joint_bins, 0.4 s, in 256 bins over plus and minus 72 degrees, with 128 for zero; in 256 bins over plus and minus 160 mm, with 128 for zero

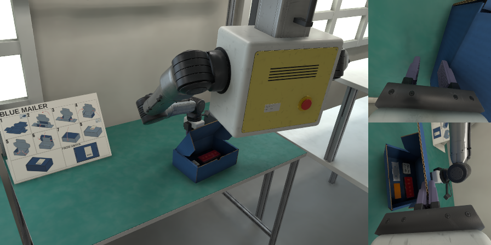R joints 74 51 -126 128 -35 -20 34, 351 -94 1053, 32 81 -49, 63 20 75, 2. L joints 47 10 -80 68 54 -77 -14, 484 6 878, -6 -2 -100, -95 -30 7, 42. Torso joints 541. Base. Camera -768 589 1733, 80 -34 -49, -35 -93 7

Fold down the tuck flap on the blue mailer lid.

90 132 153 117 47 116 153 0 128 128 128 129 128 128 129 121 126 128 128 128
